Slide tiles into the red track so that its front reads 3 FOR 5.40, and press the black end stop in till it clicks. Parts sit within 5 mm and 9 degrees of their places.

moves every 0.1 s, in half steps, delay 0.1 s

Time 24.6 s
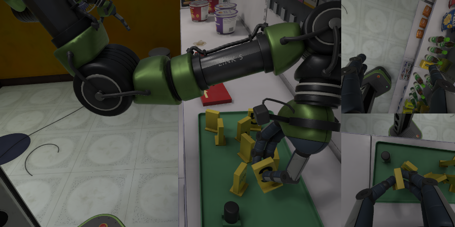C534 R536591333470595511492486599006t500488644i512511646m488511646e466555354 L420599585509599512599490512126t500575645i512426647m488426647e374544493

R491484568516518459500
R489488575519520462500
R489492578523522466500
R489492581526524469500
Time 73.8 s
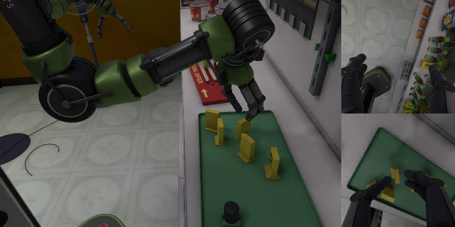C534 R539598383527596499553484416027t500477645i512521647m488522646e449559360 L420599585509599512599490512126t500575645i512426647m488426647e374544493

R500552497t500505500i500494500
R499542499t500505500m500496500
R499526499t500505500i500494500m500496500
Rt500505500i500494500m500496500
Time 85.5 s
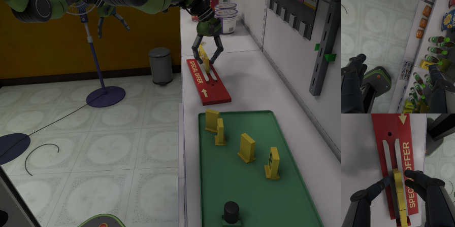C534 R526603481486596477401485495027t500477645i512521647m488521647e472525421 L420599586509599512599490512126t500575645i512426647m488426647e374544493

R502444473497498500500
R503436449494496500500
R505450411490494499500
R508472383487492498500
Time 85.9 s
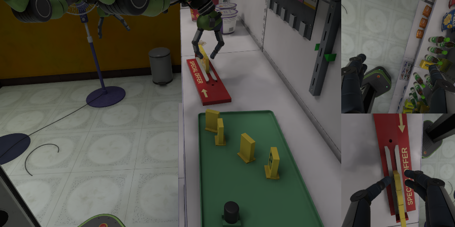C534 R527595477487596476401485494027t500477645i512521647m488521647e469533414 L420599586509599512599490512126t500575645i512426647m488426647e374544493

R510490364484492498500
R510498359483490500500
R510500359482490498500
R510502359482490498500
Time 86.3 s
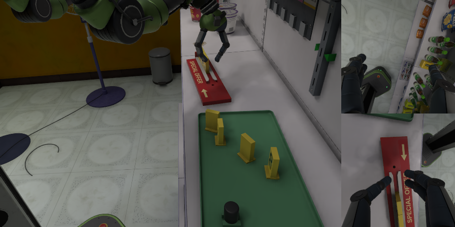C534 R529593452490593466402485490027t500477645i512521647m488521647e465545400 L420599585509599512599490512126t500575645i512426647m488426647e374544493

R510502359480490497500
R510502359480488497500
R511502357479488498500
R511502357479488498500
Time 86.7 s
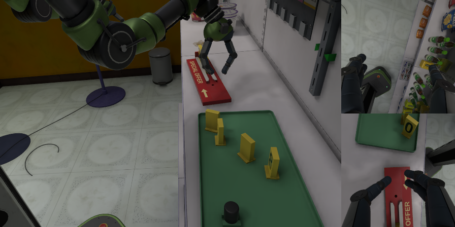C534 R531593428494589456402486485027t500477645i512521647m488521647e459552387 L420599586509599512599490512126t500575645i512426647m488426647e374544493

R510502359480488500500
R510502359482488498500
R510502359482490498500
R511502360480490497500
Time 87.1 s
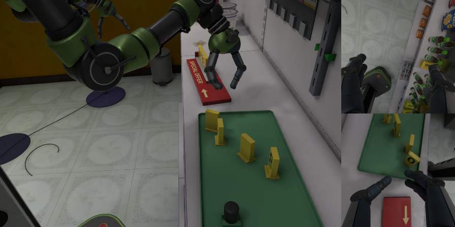C534 R533593408497585447403484480027t500477645i512521647m488521647e452557375 L420599585509599512599490512126t500575645i512426647m488426647e374544493

R511502360480490497500
R510502361483490497500
R508502363484490498500
R508502371486492497500
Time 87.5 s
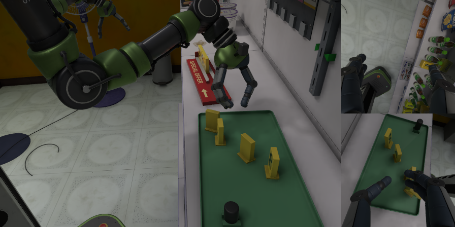C534 R535594381502578438404483476027t500477645i512521647m488521647e445560366 L420599585509599512599490512126t500575645i512426647m488426647e374544493

R507502395489494497500
R503500424493496499500
R502500456
R502500479497498500500
